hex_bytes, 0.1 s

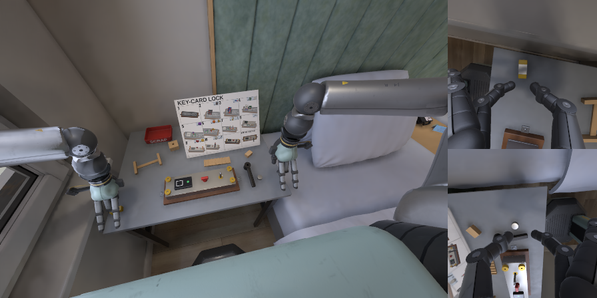R 218 517 339, 1 100 0, 21 0 -98, 30, tips 0 -25 145, 23 102 129, 0 23 147, -23 100 132. L -426 582 214, -19 97 -13, -32 6 95, 25, tips 0 22 145, 23 -101 131, 0 -20 147, -23 -101 131. Base. Camera 656, 0 77 64, 100 0 0

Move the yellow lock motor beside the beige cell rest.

800800800800800800C298008008008008008008008008008008008008087F9806800800800CDE800800800800800800800800800800800800800800800
